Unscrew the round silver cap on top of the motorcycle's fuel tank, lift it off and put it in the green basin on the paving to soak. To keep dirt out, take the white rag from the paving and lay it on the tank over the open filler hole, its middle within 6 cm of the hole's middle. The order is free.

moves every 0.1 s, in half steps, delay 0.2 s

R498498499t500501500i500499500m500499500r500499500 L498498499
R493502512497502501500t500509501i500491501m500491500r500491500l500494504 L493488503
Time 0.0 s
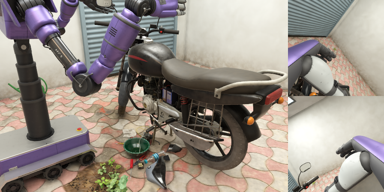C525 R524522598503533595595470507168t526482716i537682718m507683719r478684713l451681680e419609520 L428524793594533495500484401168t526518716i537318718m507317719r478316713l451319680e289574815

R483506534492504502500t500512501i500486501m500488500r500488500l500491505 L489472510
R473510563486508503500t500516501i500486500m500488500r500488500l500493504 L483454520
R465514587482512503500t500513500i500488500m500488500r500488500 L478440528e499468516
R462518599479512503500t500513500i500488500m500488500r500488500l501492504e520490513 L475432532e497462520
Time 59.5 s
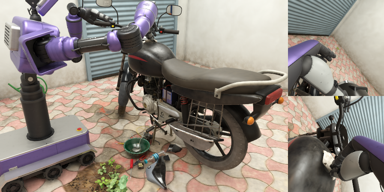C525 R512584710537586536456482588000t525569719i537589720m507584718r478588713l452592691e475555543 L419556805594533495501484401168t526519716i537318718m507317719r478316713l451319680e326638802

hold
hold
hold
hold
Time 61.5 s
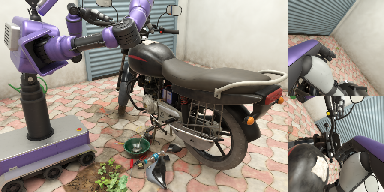C525 R504562695538585536456482588120t526509718i537655719m507655719r478656713l452659690e471548534 L419556805594533495500484401168t526519716i537318718m507317719r478316713l451319680e325638802

R455460413
R459458415
R464466428
R476476447
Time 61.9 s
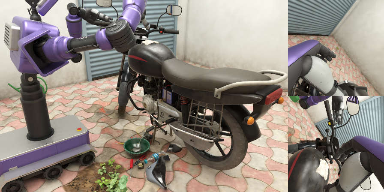C525 R496554680538585537455482588120t526509718i537655719m507655719r479656713l452659690e465548519 L419556805594533495500484401168t526519716i537318718m507317719r478316713l451319680e325638802

R486486473
hold
hold
R499500502
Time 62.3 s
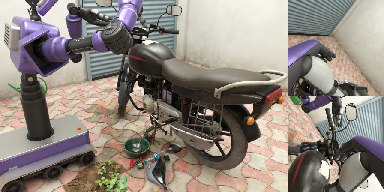C525 R490549668538585537455482588120t526509718i537655719m507655719r479656713l452659690e462549511 L419556805594533495501484401168t526519716i537318718m507317719r478316713l451319680e325638802

hold
hold
hold
hold
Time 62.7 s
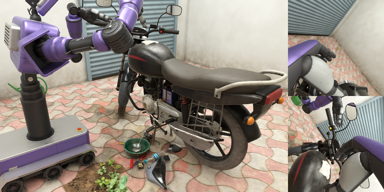C525 R490549668537586536456482588120t526509718i537655719m507655719r479656713l452659690e462548512 L419556805594533495501484401168t526519716i537318718m507317719r478316713l451319680e326638802

hold
hold
hold
hold
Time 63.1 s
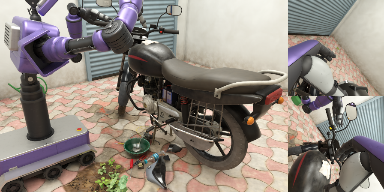C525 R490549668537586536456482588120t526509718i537655719m507655719r479656713l452659690e462548512 L419556805594533495501484401168t526519716i537318718m507317719r478316713l451319680e326638802

hold
hold
hold
hold
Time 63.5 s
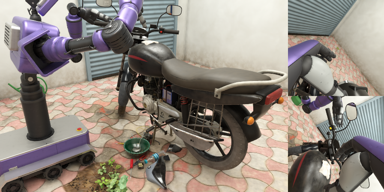C525 R490549668537586536456482588120t526509718i537655719m507655719r479656713l452659690e462548512 L419556805594533495501484401168t526519716i537318718m507317719r478316713l451319680e326638802

hold
hold
hold
hold
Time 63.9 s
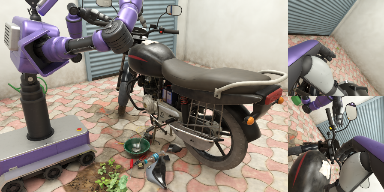C525 R490549668537586536456482588120t526509718i537655719m507655719r479656713l452659690e462548512 L419556805594533495501484401168t526519716i537318718m507317719r478316713l451319680e326638802

hold
hold
hold
hold
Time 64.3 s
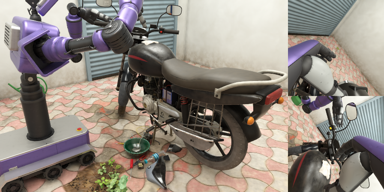C525 R490549668537586536456482588120t526509718i537655719m507655719r479656713l452659690e462548512 L419556805594533495501484401168t526519716i537318718m507317719r478316713l451319680e326638802

hold
hold
hold
hold
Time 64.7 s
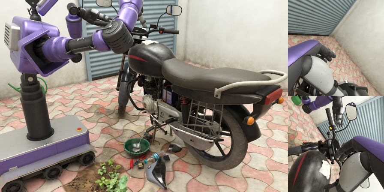C525 R490549668537586536456482588120t526509718i537655719m507655719r479656713l452659690e462548512 L419556805594533495501484401168t526519716i537318718m507317719r478316713l451319680e326638802

hold
hold
hold
hold
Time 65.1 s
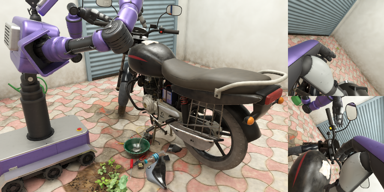C525 R490549668537586536456482588120t526509718i537655719m507655719r479656713l452659690e462548512 L419556805594533495501484401168t526519716i537318718m507317719r478316713l451319680e326638802

hold
hold
hold
hold
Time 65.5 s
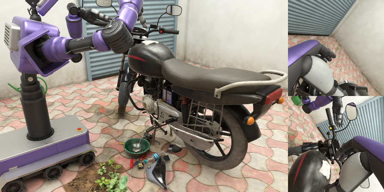C525 R490549668537586536456482588120t526509718i537655719m507655719r479656713l452659690e462548512 L419556805594533495501484401168t526519716i537318718m507317719r478316713l451319680e326638802

hold
hold
hold
hold
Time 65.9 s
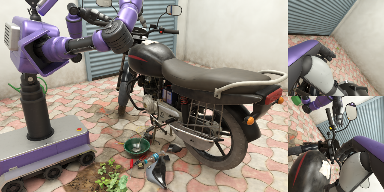C525 R490549668537586536456482588120t526509718i537655719m507655719r479656713l452659690e462548512 L419556805594533495501484401168t526519716i537318718m507317719r478316713l451319680e326638802

hold
hold
hold
hold
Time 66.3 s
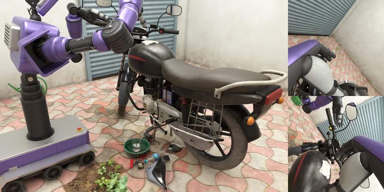C525 R490549668537586536456482588120t526509718i537655719m507655719r479656713l452659690e462548512 L419556805594533495501484401168t526519716i537318718m507317719r478316713l451319680e326638802

hold
hold
hold
hold
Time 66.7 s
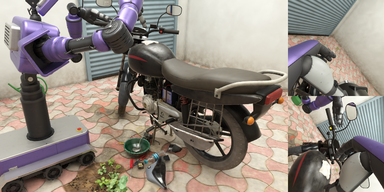C525 R490549668537586536456482588120t526509718i537655719m507655719r479656713l452659690e462548512 L419556805594533495501484401168t526519716i537318718m507317719r478316713l451319680e326638802

hold
hold
hold
hold
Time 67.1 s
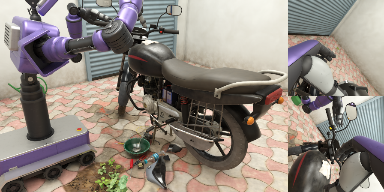C525 R490549668537586536456482588120t526509718i537655719m507655719r479656713l452659690e462548512 L419556805594533495501484401168t526519716i537318718m507317719r478316713l451319680e326638802

hold
hold
hold
hold
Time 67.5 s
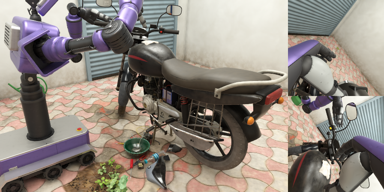C525 R490549668537586536456482588120t526509718i537655719m507655719r479656713l452659690e462548512 L419556805594533495501484401168t526519716i537318718m507317719r478316713l451319680e326638802

hold
hold
hold
hold
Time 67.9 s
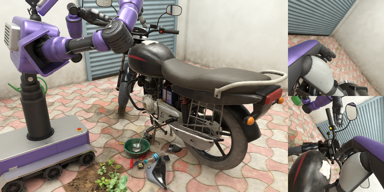C525 R490549668537586536456482588120t526509718i537655719m507655719r479656713l452659690e462548512 L419556805594533495501484401168t526519716i537318718m507317719r478316713l451319680e326638802

hold
hold
hold
hold
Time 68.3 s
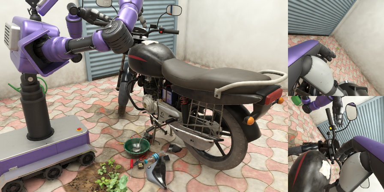C525 R490549668537586536456482588120t526509718i537655719m507655719r479656713l452659690e462548512 L419556805594533495501484401168t526519716i537318718m507317719r478316713l451319680e326638802

hold
hold
hold
hold
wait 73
done
